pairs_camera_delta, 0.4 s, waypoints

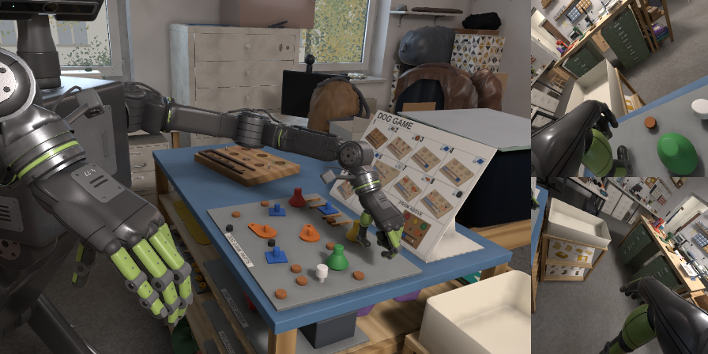R -140 114 435, -4 93 36, 97 13 -22, 96, tips 15 -12 123, 21 106 124, 4 106 125, -13 107 122, -28 104 102. L 242 169 926, -5 94 35, -59 -31 75, 19, tips 17 -23 106, 17 -71 107, 6 -43 75, -10 -40 66, -22 -39 59. Base. Camera 526, 4 -93 -36

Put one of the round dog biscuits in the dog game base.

R: position x=+0 y=+0 z=+0 | L: position x=-23 y=+7 z=-21 rotation rx=-0.9 ry=+23.8 rz=+8.6 grip=+1 thumb thumb_x=+0 thumb_y=+0 thumb_z=+0 index index_x=+0 index_y=+0 index_z=+0 middle middle_x=+0 middle_y=+0 middle_z=+0 ring ring_x=+0 ring_y=+0 ring_z=+0 little little_x=+0 little_y=+0 little_z=+0 | base forward=+0 left=+0 turn_left=+0.0
